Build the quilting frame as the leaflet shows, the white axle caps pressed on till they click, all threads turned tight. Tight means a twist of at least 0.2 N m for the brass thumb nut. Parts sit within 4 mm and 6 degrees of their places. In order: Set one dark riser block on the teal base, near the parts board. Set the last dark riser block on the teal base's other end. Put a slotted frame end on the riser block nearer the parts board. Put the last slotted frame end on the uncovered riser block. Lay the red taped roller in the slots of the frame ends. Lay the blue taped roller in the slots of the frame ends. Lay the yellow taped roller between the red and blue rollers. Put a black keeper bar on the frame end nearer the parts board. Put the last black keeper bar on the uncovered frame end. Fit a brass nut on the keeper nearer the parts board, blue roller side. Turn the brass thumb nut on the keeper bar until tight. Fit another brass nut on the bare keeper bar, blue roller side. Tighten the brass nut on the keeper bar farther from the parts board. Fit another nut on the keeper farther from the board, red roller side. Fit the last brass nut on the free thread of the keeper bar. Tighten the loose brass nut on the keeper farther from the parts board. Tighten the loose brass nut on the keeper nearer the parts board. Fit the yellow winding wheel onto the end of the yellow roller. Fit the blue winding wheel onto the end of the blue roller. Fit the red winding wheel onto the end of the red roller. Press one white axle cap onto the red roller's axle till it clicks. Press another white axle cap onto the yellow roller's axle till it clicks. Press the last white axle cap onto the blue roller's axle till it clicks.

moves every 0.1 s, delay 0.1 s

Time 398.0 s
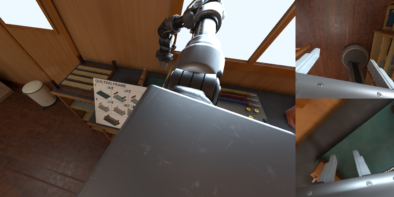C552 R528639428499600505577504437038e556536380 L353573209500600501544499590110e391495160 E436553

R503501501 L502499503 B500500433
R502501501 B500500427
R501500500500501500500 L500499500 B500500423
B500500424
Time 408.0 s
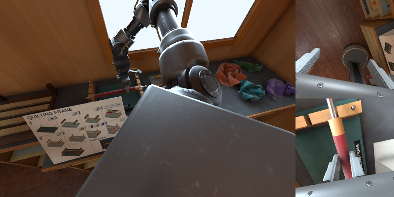C553 R466643375501600500526500403023e506528382 L353573209500600500544500590110e391495160 E436553

R501508500501499497500
R500506500
hold
R499500499
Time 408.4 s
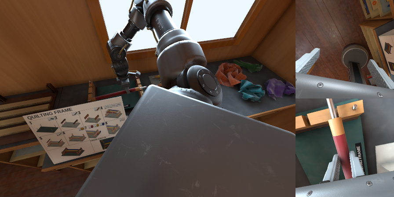C553 R466646375505600501527500404023e502529382 L353573209500600500544500590110e391495160 E436553

hold
R499499499
R499499499
R498500499
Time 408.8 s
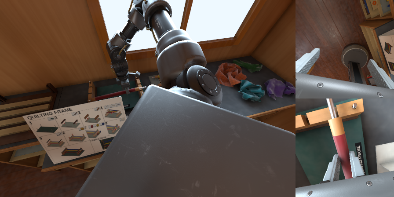C553 R466646375505600501527500404023e502529381 L353573209500600500544500590110e391495160 E436553

hold
R499503499500500501500
R499506500499500502500
R500510500499500503500
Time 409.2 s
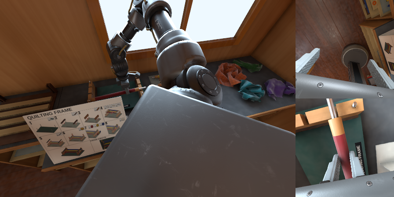C553 R465647375504600501526500404023e501529382 L353573209500600500544500590110e391495160 E436553

R500512500499500503500e500506501
R500512499e497504500
R500509500500499501500e494502499
R500505500e498501500
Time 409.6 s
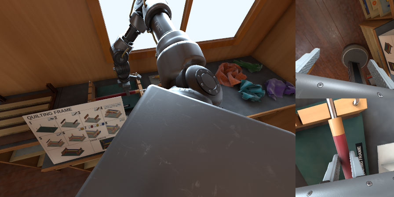C553 R466651375501600500526500404023e502532382 L353573209500600500544500590110e391495160 E436553

R500501500500500501500e497500499
Re500501500
hold
hold
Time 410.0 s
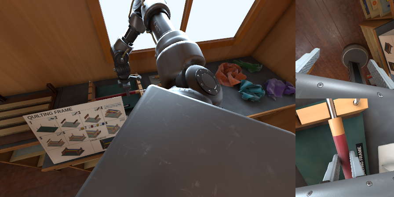C553 R466652375500600500526500404023e501531382 L353573209500600500544500590110e391495160 E436553

R500502500500500500514
hold
hold
R500501500
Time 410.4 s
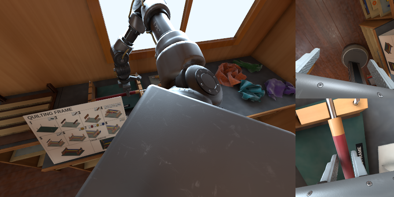C553 R465652375500600500526500404036e501532382 L353573209500600500544500590110e391495160 E436553

hold
hold
hold
hold
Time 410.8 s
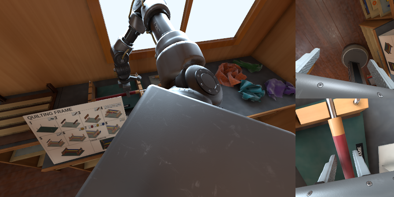C553 R466652375500600500526500404037e501532382 L353573209500600500544500590110e391495160 E436553

hold
R500491500
R502480501
R510466505
R522460510
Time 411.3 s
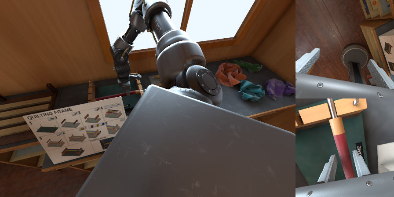C553 R466647375500600500526500404037e505527382 L353573209500600500544500590110e391495160 E436553

R537469517
R549486522
R555501525
R556506527
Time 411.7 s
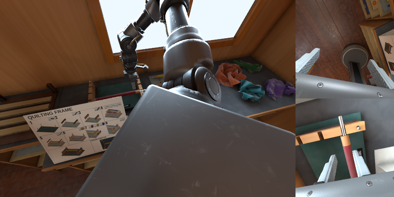C552 R481637383500600500526500404037e528524383 L353573209500600500544500590110e391495160 E436553

R556509527
R555509525e555518493
R554510524500501500500e542507491
R555511524e528493490
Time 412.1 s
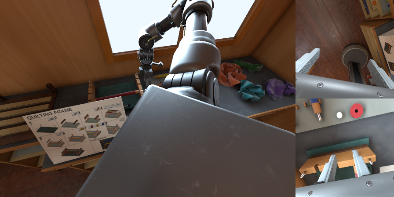C553 R500640391500600499526500404037e546530381 L353573209500600500544500590110e391495160 E436553

R556511526
R555511525
R555511526
R555512525
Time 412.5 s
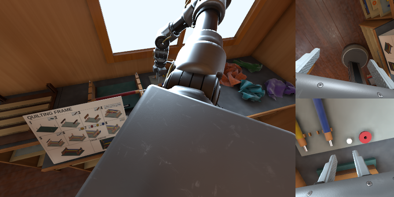C553 R521644401499600499526500403037e555527378 L353573209500600500544500590110e391495160 E436553

R555513525
R554513525
R554514525
R554515525
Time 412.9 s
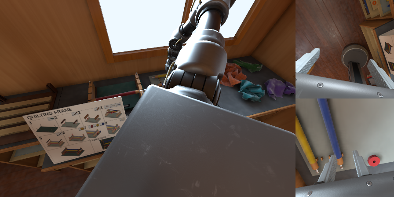C553 R543649411499600499526499403037e558528377 L353573209500600500544500590110e391495160 E436553

R553515524
R552516524501501499500
R551518523
R547520522
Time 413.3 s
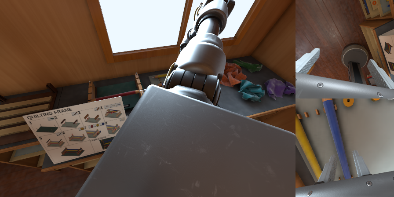C553 R564655421500600499525499403037e560537378 L353573209500600500544500590110e391495160 E436553

R536517516500500500500
R524512511
R512506506
hold
